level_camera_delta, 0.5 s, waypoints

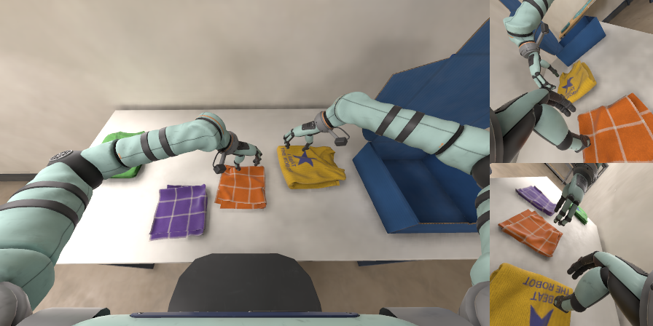R 184 448 385, 1 100 -1, -95 2 31, 43, tips 13 13 104, 18 68 105, 4 68 105. L 10 447 307, 3 100 0, -93 3 -37, 46, tips 13 -9 104, 18 -66 105, 3 -68 105. Base. Head 0 48. Camera 566, 0 82 58, 100 0 0

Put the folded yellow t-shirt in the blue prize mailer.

R473540553499460494499t500500500i500499501m500498500 L646541504502527493495t500496500i500500500m500501500
